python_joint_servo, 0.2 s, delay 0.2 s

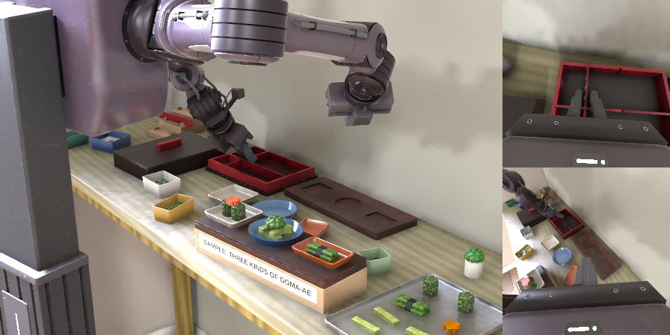R joints 68 123 -82 131 -30 29 -114, 376 -348 265, 53 55 -64, 72 -70 0, 0. L joints 72 35 -107 93 -30 -41 -59, 575 93 31, 60 -9 -79, -16 -99 0, 16. Torso joints 821. Base. Camera -832 -1171 733, 70 62 -36, 66 -75 -3
right.servo_j([1.189, 2.151, -1.427, 2.288, -0.524, 0.502, -1.995])
right.gripper.move(0.000)
left.servo_j([1.257, 0.603, -1.866, 1.625, -0.530, -0.720, -1.023])
left.gripper.move(0.016)
torso.move(0.821)
base.move(0.000, 0.000, 0.000)

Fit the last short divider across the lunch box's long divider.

left.servo_j([1.277, 0.652, -1.824, 1.712, -0.617, -0.762, -0.958])
